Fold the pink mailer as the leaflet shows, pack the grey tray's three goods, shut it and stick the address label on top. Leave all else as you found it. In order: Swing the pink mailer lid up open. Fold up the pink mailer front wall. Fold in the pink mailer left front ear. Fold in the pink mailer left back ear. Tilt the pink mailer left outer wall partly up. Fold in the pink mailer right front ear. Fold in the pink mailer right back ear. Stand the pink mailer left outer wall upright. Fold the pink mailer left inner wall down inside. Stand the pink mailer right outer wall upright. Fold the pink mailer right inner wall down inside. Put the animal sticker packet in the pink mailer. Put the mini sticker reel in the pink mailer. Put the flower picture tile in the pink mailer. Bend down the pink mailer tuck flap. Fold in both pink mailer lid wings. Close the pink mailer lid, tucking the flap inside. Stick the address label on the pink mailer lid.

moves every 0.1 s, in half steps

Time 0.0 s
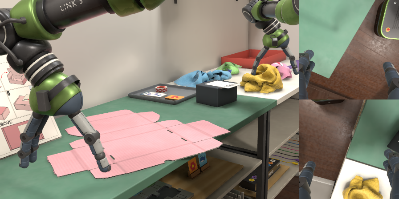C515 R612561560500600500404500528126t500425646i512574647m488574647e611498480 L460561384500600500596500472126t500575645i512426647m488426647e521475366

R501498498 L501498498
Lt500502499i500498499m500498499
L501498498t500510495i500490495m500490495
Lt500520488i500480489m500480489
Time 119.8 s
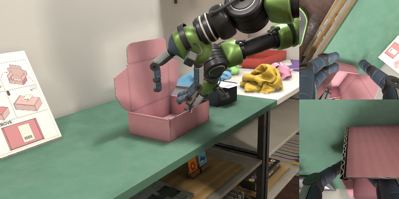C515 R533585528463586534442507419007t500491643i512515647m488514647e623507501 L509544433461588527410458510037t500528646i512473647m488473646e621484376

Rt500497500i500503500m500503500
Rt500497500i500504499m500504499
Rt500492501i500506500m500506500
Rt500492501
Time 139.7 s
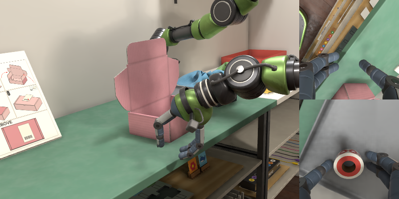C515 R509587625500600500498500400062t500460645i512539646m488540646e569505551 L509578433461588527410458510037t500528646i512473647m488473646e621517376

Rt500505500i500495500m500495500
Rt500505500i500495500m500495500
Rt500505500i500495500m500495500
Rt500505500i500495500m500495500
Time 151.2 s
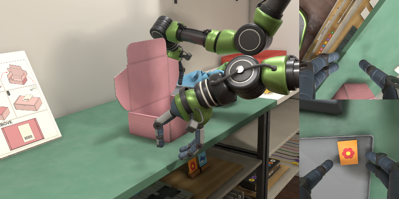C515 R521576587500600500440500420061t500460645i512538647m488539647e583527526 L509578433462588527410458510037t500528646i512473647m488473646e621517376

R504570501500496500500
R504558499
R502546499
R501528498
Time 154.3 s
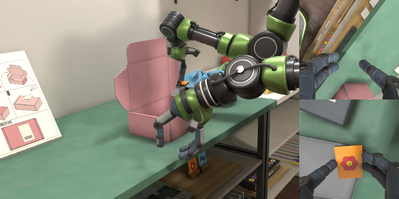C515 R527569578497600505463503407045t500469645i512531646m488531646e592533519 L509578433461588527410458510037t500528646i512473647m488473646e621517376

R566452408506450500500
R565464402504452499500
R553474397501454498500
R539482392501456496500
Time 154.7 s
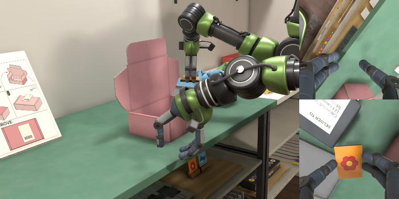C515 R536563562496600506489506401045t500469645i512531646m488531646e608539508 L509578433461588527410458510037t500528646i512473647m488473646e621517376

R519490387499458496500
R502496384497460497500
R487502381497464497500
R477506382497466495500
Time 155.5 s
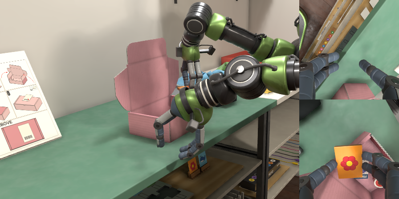C515 R529564526499600503527503404045t500469645i512531646m488531646e616540502 L509578433461588527410458510037t500528646i512473647m488473646e621517376

R422520411495478497500
R419520420495480497500
R439514444496484499500
R465508470
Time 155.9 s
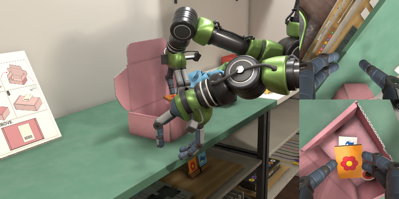C515 R517567514501600501537500407045t500469645i512531646m488531646e606539501 L509578433461588527410458510037t500528646i512473647m488473646e621517376

hold
hold
hold
hold
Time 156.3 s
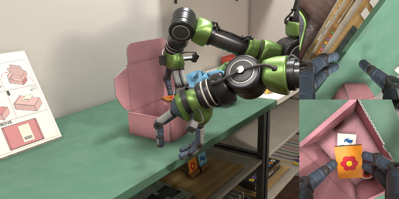C515 R516568514500600500538500407045t500469645i512531646m488531646e605538500 L509578433461588527410458510037t500528646i512473647m488473646e621517376

R502532499
R502564499
R502582499
R502578501
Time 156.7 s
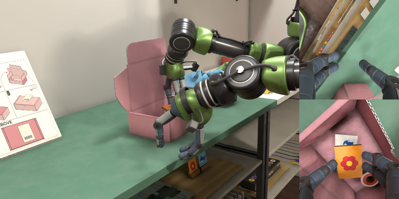C515 R516577513500600500537500407045t500469645i512531646m488531646e607539500 L509578433461588527410458510037t500528646i512473647m488473646e621517376

R502562501
R502548501t500507499i500493499m500494499
R502530499t500502500i500498500m500498500
Rt500499500i500501500m500501500
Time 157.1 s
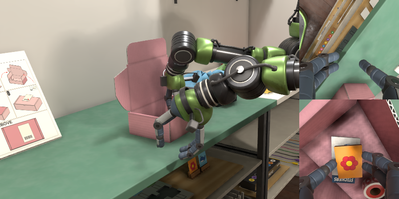C515 R516585514500600500537500407046t500468645i512532647m488531646e608539501 L509578433461588527410458510037t500528646i512473647m488473646e621517376

Rt500498500i500502500m500502500
Rt500497500i500503500m500503500
Rt500496500i500504500m500504500
hold
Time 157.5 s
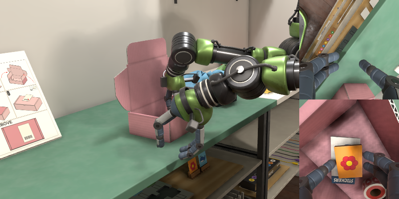C515 R516585514500600500538500407053t500464645i512535647m488535646e609539501 L509578433461588527410458510037t500528646i512473647m488473646e621517376

Rt500497500m500503500
hold
Ri500501500
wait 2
R500494500 L500496500
R500484500e500486500 L500484500e501486502
R500468500e500468500 L502468499e501468502
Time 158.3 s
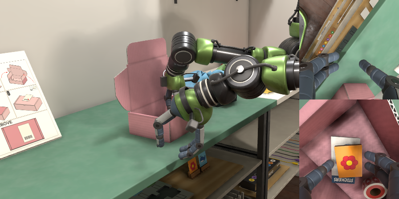C515 R516584514500600500538500407057t500462645i512537647m488537646e609539501 L509577433461588527410458510037t500528646i512473647m488473646e621517376

R502450499e500452500 L502448499e500452500
R502434499e498446501 L502434499e502444499
R502432499e498444501 L502432499e502444499
R502436499e498444501 L502438499e502444499
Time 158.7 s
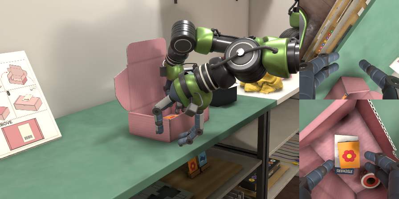C515 R516575513500600500538500407057t500462645i512537647m488537646e608531501 L509568433461588527410458510037t500528646i512473647m488473646e621509376

R502442499e500444500 L502442499e500444500
R502444499e500444500 L502444499e500444500
R502446499e500444500 L502446499e500444500
R500446500e500444500 L502446499e500444500
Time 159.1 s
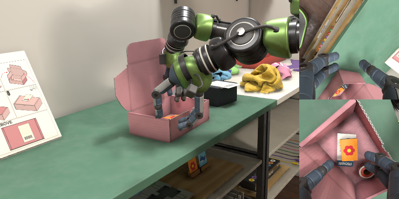C515 R516566513500600500538500407057t500462645i512537647m488537646e608522501 L509559433461588527410458510037t500528646i512473647m488473646e621500376

R501450502e500444500 L500450500e498446501
R501460502e500448500 L500460500e496450501
hold
R502490499
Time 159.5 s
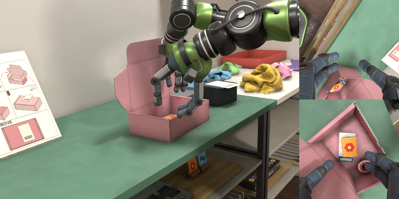C515 R516559514500600500538500407057t500462645i512537647m488537646e608513501 L509552433461588527410458510037t500528646i512473647m488473646e621492376

hold
hold
hold
hold
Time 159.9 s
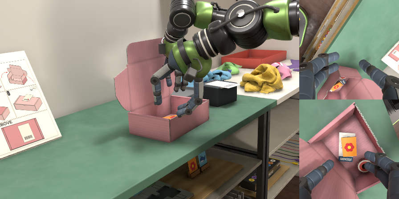C515 R516559514500600500538500407057t500462645i512537647m488537646e609513501 L509552433461588527410458510037t500528646i512473647m488473646e621492377

R534488534491506521500t500505500i500495500m500495500 L498482538496504501500
R564478570482510542500 L491464575495508503500
R590468602475514563500i500495500 L483446608493512506500
R592460612474516571500t500504500i500495500m500495500 L483442616493512506500
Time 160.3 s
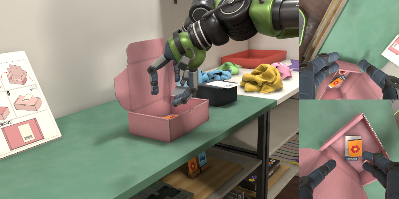C515 R525556524478597491533499406048t500467645i512532647m488532646e624514501 L507547444461589526411457515037t500528646i512473647m488473646e609495368

R578458620475518577500t500500501i500499500m500500501 L483440621493512506500
R558456625478518578500t500504500i500497500m500497500 L485442620493512506500
R524460630482518579500t500503500m500497500 L483444621493512504500
R497462627487518574500t500504499i500497499 L482444619495512503500
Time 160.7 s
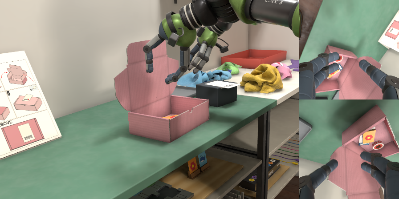C515 R532549544439577483525498403042t500470645i512529647m488529647e642511489 L505538464460588525414455523037t500528646i512473647m488473646e589505372

R486474595492514554500t500501500i500499500 L480444619497512503500
R490484556i500499500 L480444619497512503500
R497494521499504513500 L483444621499512502500
L484444618499512502500
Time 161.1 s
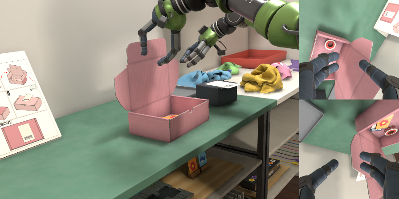C515 R530546553425564484521500402040t500471645i512528646m488528647e639511486 L501529483460588526416454529037t500528646i512473647m488473646e576512387

R502498499 L484442618498512501500
L483442616500512500500
L482442617500512500500
L482446610500512500500
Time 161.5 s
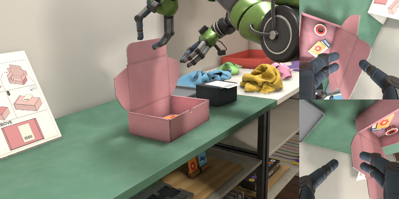C515 R530546553425564484520500402040t500471645i512528646m488528647e639511486 L498520502462588528418454535037t500528646i512473647m488473646e567514406

L488460580
L495476543
L499490513502502499500
hold
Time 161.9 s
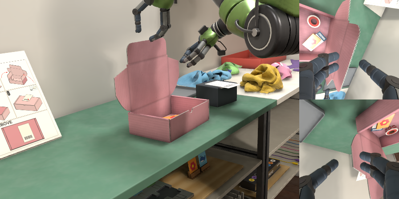C515 R530546554425564484520500402040t500471645i512528646m488528647e639511486 L497516510463588529419454537037t500528646i512473647m488473646e562513416

hold
L501498498
hold
L500502500
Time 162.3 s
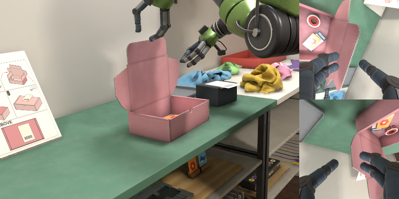C515 R530546553425564484520500402040t500471645i512528646m488528647e639511486 L497516510463588529419454537037t500528646i512473647m488473646e562513416

L495518503
L489538505
L486554508
L484558509500498500500t500495500i500504500m500504500
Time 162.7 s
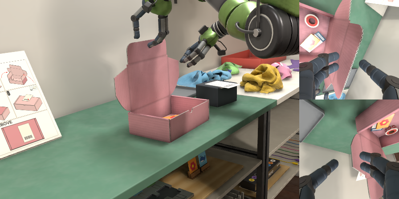C515 R530546553425564484520500402040t500471645i512528646m488528647e639511486 L495522512463588529419454537037t500528646i512473647m488473646e562513416

L488542507t500494500i500505500m500505500
Lt500494500i500505500
Lt500494500i500505500m500505500
Lt500494500i500505500m500505500
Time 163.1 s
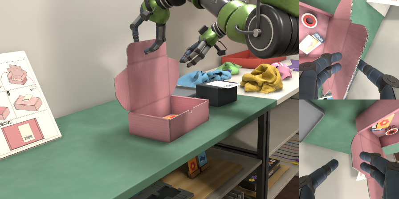C515 R530546553425564484520500402040t500471645i512528646m488528647e639511486 L493526512463588529419454536024t500520646i512479647m488479646e562513416

Lt500494500i500505500
Lt500494500i500505500m500505500
Lt500494500i500505500m500505500
Lt500494500i500505500m500505500
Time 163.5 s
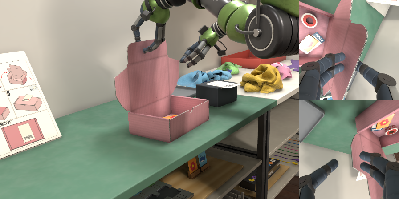C515 R530546553425564484520500402040t500471645i512528646m488528647e639511486 L494526512463588529419454536011t500513646i512485647m488485646e562513416

Lt500494500i500505500m500505500
Lt500494500i500505500m500505500
Lt500499500i500505500m500501500
Lt500500499i500505500m500499500
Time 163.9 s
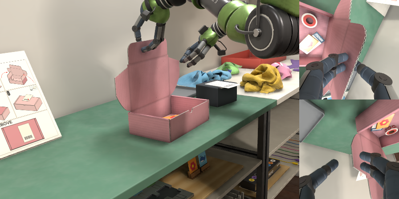C515 R530546553425564484520500402040t500471645i512528646m488528647e639511486 L494526512463588529419454536004t500510647i512490647m488487647e562513416

Li500505500
Lt500494498i500503499m500504499
Lt500484493i500509496m500511496
Lt500477488i500515492m500517493
Lt500476486i500518490m500519491
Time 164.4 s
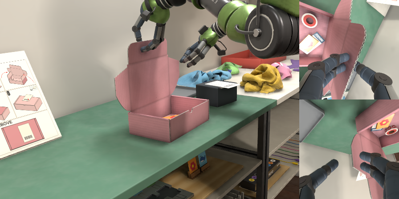C515 R530546553425564484520500402040t500471645i512528646m488528647e639511486 L494527512463588529419454536000t500507645i512492647m488488647e562513416

L503498495501500502500m500520491
L511500489509500512500t500478487
L522502482519500524500
L527508478525500533500
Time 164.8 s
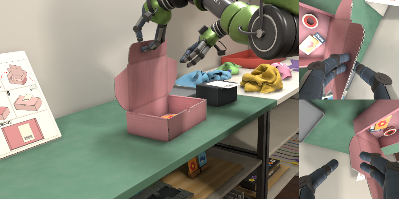C515 R530546553425564484520500402040t500471645i512528646m488528647e639511486 L495527511459586532421450535000t500507645i512493646m488488646e564514412

L527508478528500536500
L520512482529500538500
L515518488529500538500
L509526494529500538500
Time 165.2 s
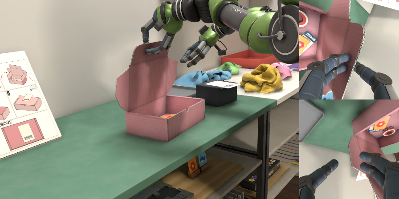C515 R530546553425564484520500402040t500471645i512528646m488528647e639511486 L498528509443570543433430525000t500507645i512492646m488488646e569514400

L505536497529500538500
L500548500529500538500
L497558503529500538500
L491566506529502538500
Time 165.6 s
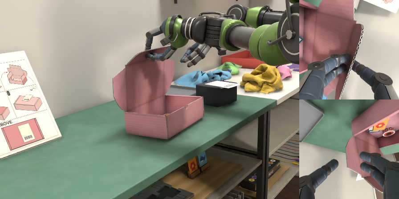C515 R531546553425564484520500402040t500471645i512528646m488528647e639511486 L498533508431549553449415513000t500506644i512494645m488490646e570513395

L488564509529502538500t500480489
L487560512529502538500
L489554511528502534500t500486493i500513493m500514493
L494538508519502524500t500495498i500505498m500505498
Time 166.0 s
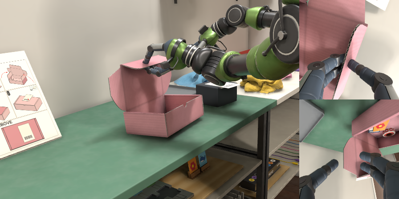C515 R530546553425564484520500402040t500471645i512528646m488528647e639511486 L496541510423524559469405498000t500505643i512493646m488488647e569514400

L499526504t500501500i500500499m500500499
L501516504503500503500t500502500i500498499m500499499
L499508502t500502499i500497499m500497499
Lt500501499i500496500m500496500
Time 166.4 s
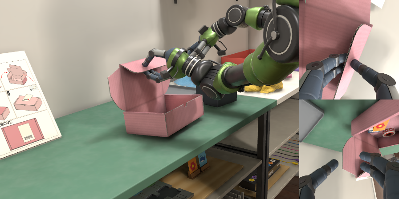C515 R530546553425564484520500402040t500471645i512528646m488528647e639511486 L496544511422517561474404494005t500511644i512491645m488487646e568514404

Lt500511500i500487501m500488500
Lt500523501i500479501m500481500
Lt500528500i500478501m500482500
Lt500523499
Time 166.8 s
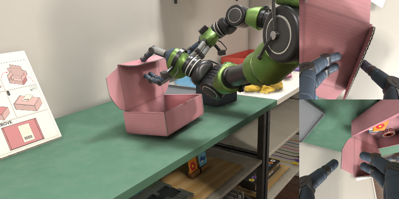C515 R530546553425564484520500402040t500471645i512528646m488528647e639511486 L496544511422517561474404494044t500533645i512473647m488471647e567514404

Lt500515498
Lt500503500m500498500
Lt500493501
Lt500490502
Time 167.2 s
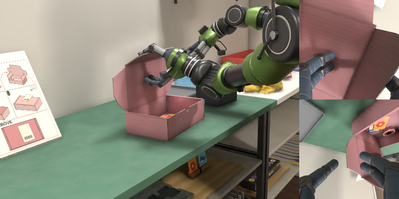C515 R530546553425564484520500402040t500471645i512528646m488528647e639511486 L495544511422518560474404494061t500544644i512466647m488466646e567514404

Lt500492501
Lt500494501
L505498495t500495500
L525486479497500497500t500495500
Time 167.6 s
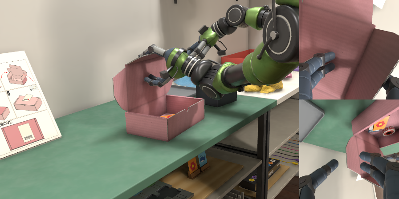C515 R530546553425564484520500402040t500471645i512528646m488528647e639511486 L495544511422518560474404494054t500537646i512466647m488466646e567514404

L549474460494500493500
L574468443494500491500
L588470433494500491500
L592476428
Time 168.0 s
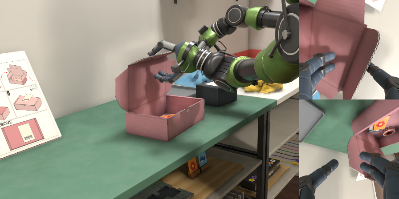C515 R530546553425564484520500402040t500471645i512528646m488528647e639511486 L505540504423523559470405497051t500534646i512466647m488466646e570513392

L582482428498498494500t500498500i500504500m500504500
L529480438499486480500t500499500i500505500m500505500
L472476450499472459500i500505500m500505500
L430478457497464441500t500497500i500502500m500501500
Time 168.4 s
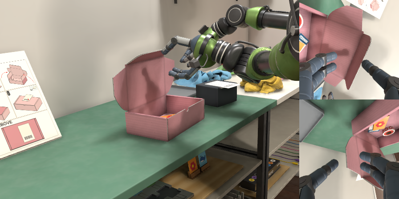C515 R530546553425564484520500402040t500471645i512528646m488528647e639511486 L512537493422531554461408496046t500533646i512469647m488469647e569511381

L420484457494464431500t500490498i500505499m500505499
L426494456494474425500t500497500i500502500m500502500
L434502454495482421500t500494498i500507499m500507499
L441510456499492419500t500503500i500499500m500500501
